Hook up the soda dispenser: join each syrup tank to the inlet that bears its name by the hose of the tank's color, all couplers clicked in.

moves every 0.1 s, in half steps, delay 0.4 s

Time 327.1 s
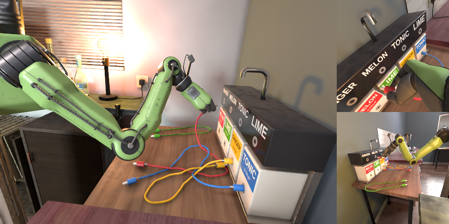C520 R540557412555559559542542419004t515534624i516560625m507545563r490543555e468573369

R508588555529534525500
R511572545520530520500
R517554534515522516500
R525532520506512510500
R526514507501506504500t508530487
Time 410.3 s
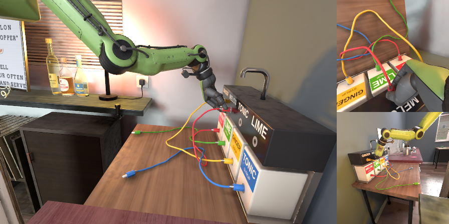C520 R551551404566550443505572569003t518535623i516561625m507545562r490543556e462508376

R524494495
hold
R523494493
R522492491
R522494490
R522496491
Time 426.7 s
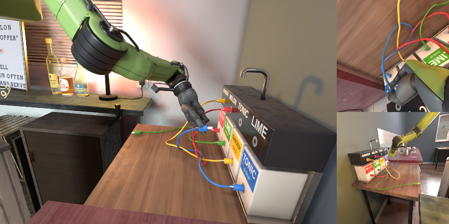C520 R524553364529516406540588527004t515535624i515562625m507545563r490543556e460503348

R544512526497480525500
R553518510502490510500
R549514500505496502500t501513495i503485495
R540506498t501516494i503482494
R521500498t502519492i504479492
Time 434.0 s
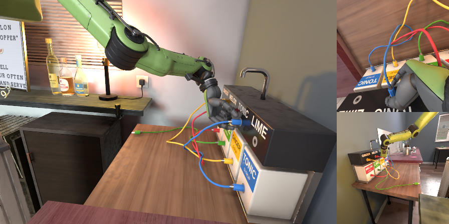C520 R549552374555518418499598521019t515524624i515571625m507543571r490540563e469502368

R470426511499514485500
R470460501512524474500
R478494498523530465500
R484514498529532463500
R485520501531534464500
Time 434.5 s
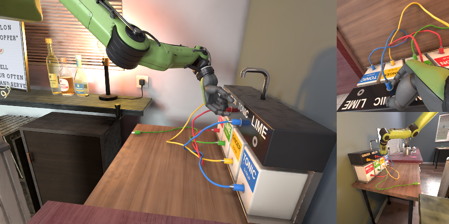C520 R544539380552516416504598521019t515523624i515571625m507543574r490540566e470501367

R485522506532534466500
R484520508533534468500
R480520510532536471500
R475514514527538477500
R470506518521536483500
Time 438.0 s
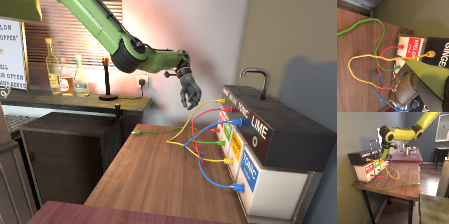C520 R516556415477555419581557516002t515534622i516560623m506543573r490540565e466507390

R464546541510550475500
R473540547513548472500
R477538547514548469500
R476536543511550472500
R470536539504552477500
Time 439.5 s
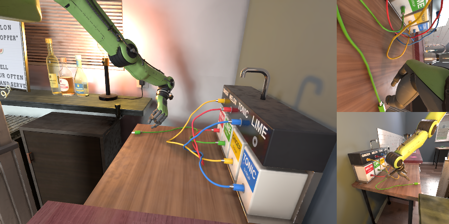C520 R475587439437575480541510409014t515526624i515567625m506543575r490540566e453506427

R481506496
hold
R502500499500500500500
hold
hold
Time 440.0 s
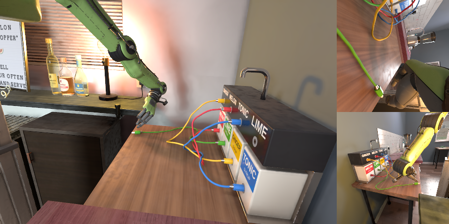C520 R464588438439576478524491403014t515526624i515567625m506543575r490540566e450504433

R499508498502500499500
R499516498505498496500
R497524499506498493500
R497526497506498493500
R499526498507498495500
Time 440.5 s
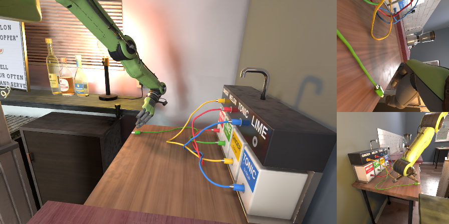C520 R464588438439576478524492403014t515526624i515567625m506543575r490540566e450503434

R500524500509498495500
R501520502507498495500
R503516501505500496500
R504510500505500496500
R507504502
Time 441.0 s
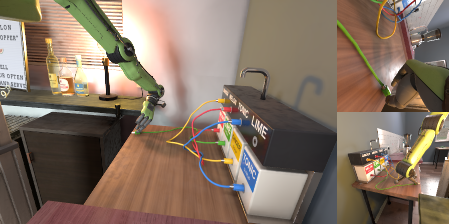C520 R464594437443580481525495403014t515526624i515567625m506543575r490540566e448506432

R506500500
hold
hold
hold
Rt501505500i500496500
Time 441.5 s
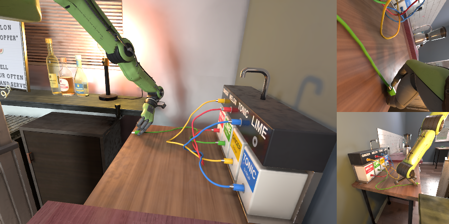C520 R465597438445582484526499403014t514526624i515567625m506543575r490540566e448506431

hold
Rt500505500i500496500
Rt500504500i500496500
Rt500504500i500496500
Rt501504500i501496500
Rt501506498i501494498m500500499
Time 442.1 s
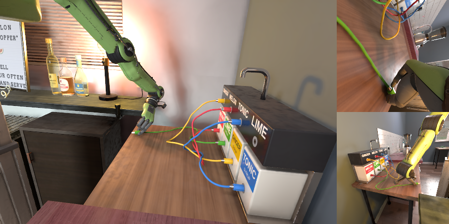C520 R465597438445582484526498403009t515530624i515564625m506543574r490540566e448506431

Rt502517494i503484494m500500497r500501498
Rt504527488i505474488r500500497
Rm500500497r500500497
R500494500499500503500t502517494i503483494m500500497r500500497
R501486502497500503500t501512496i502488496m500500497r500500497
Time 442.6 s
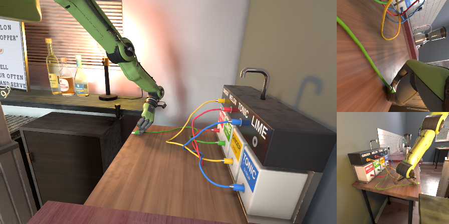C520 R465597438445582484526498403005t515533624i516561625m506543573r490540565e448506431

R501474504494502507500m500500497
R501464502490502508500m500500497r500501497
R503458503489502511500m500500497
R503462501491502510500
R501470502493502509500m500500497r500501497
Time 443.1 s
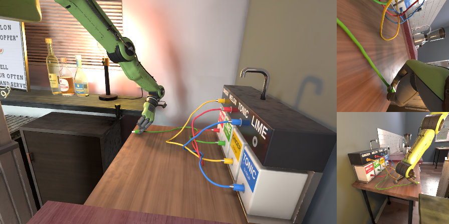C520 R465594438443580483525497403004t515533624i515561625m506544569r490540561e449504432

hold
hold
R500500500m500501498r500501499
hold
R507502497503494503500
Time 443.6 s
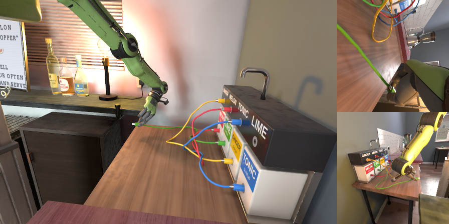C520 R465586438437575478524492403004t515533624i515561625m507544565r490542557e451501434

R521504492512488508500
R535506485519478516500
R549504481525468520500
R553502476528460522500
R555498475528456522500
R554494473526454522500
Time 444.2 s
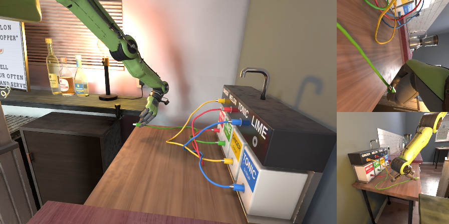C520 R469587437435572478533501405005t515533624i515561625m507545563r490543556e452504431

R552488474524452523500
R548484473519450523500t502515495i503485495
R546482474519448521500t502518494i503482493
R541478474516446520500t503521492i504479491
R536474476513446518500t502518494i503482493
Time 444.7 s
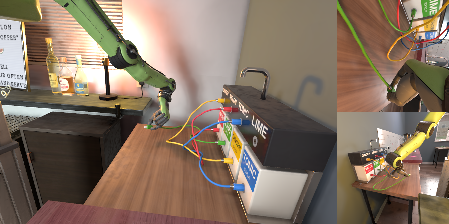C520 R483585430431565468562530428005t515533624i515561625m507545563r490543556e455510417

R534472476509446518500t502517494i502484494
R531470480507444519500t501512496i500488496
R527468481505444518500
R523466481502444516500
R519464482500444517500
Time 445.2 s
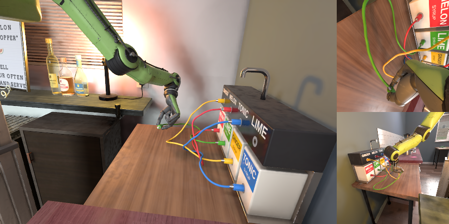C520 R493580423440560447580548464004t515533624i517561625m507545563r490543556e457512406

R516462485498442516500
R512462487498442516500
R509462490495444515500
R505464492494448513500
R502466495494456511500
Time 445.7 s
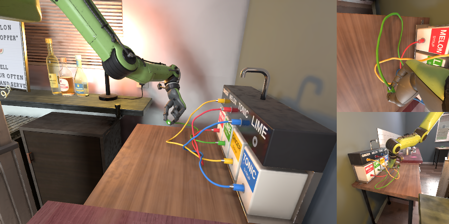C520 R501570417467553422577563511005t515533624i515561625m507545563r490543556e458514392

R500472496495462508500
R499478496494468507500
R499484498496478506500
hold
hold
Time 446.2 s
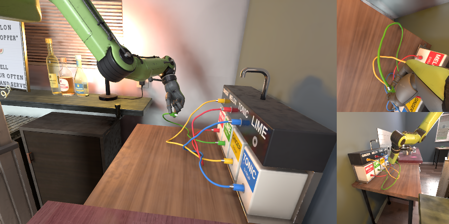C520 R503562414496548412561571536005t515533624i515561625m507545563r490543556e457514385

hold
R498500501 B500500496
B500500486
B500500470
R501500497 B500500453
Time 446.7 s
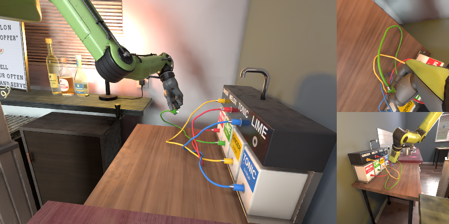C520 R504559414506546412554573542005t515533624i515561625m507545563r490543556e457514382

B500500440
R500500496 B500500431
B500500426
B500500424
B500500428
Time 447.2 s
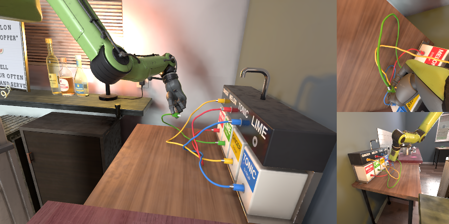C520 R505559400498546411558573536005t515533624i515561625m507545563r490543556e457514375

R498500501500500500500 B500500435
B500500446
B500500459
R501498502 B500500475
R501498504
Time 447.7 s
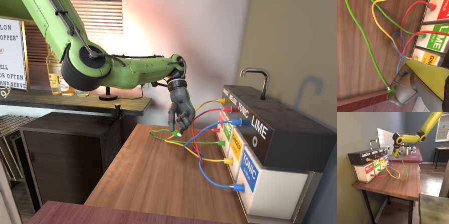C520 R504559363475546415565573520005t515533624i515561625m507545563r490543556e450514351

hold
hold
hold
hold
R513502495501490502500
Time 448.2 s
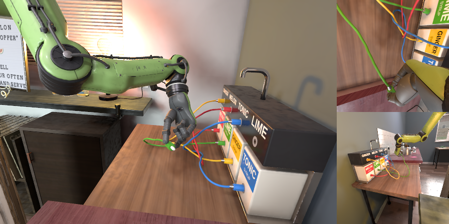C520 R500559348466546418567573514005t515533624i515561625m507545563r490543556e444514340

R527504492501478504500
R537500490498466507500
R543498490497458508500
R553504488498450507500
R563516485498446505500
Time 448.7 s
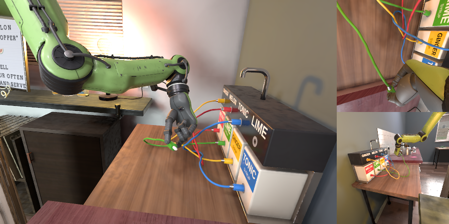C520 R503560348472546416565574518005t515533624i515561625m507545563r490543556e445513340

R568530482497446503500t502515495i503484494
R566534483496446501500t502518494i503481493
R556514489491448505500t502521492i504479491
R544488496483450513500t502524491i504476490
R527460505477456519500t502522492i504478491
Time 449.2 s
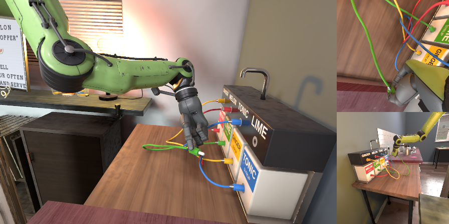C520 R519562344507543410547578541005t515533624i516561625m507545563r490543556e447512338

R515446507474462523500t501514496i499486495m500501499
R510444509475466525500t504511497i496488495
R512454508479472523500t505511497
R529476504489484515500m500500501
R544494498
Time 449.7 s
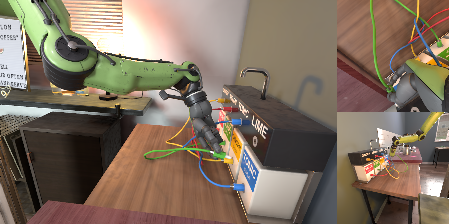C520 R530559343537534413522587544003t513535623i520561625m507545563r490543556e448511338

R546502497503500501500
R535502497t499513496
R518500497
hold
hold
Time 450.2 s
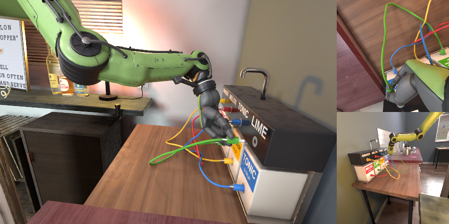C520 R537552344546530417504593535005t517533624i516561625m507545563r490543556e454508342

hold
hold
R503500503498494505500
R504500505495490508500t498513496i502488496
R503500507495488508500
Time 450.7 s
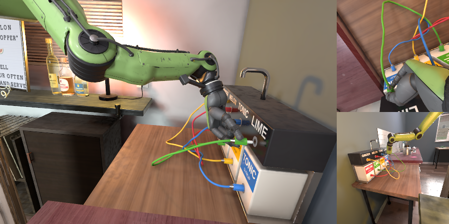C520 R541552344546530417504593536005t517533624i516561625m507545563r490543556e457507345

R502500506497490508500
R501498504498494505500
hold
hold
R500500500
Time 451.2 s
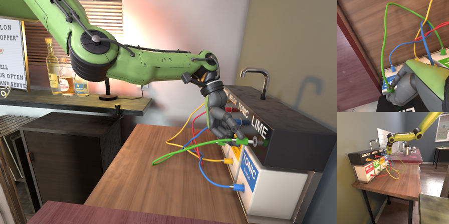C520 R542552345551531419496594533005t516533624i516561625m507545563r490543556e457507346

hold
R500500500500502496500
R497500499503504492500
hold
hold
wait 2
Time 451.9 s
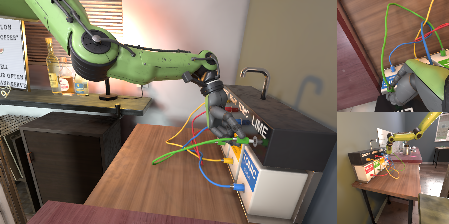C520 R542552345551530419498594534005t516533624i516561625m507545563r490543556e457507346

R503498501
R504498500
R506498500
R508498499502500499500
R511498500
R511500500
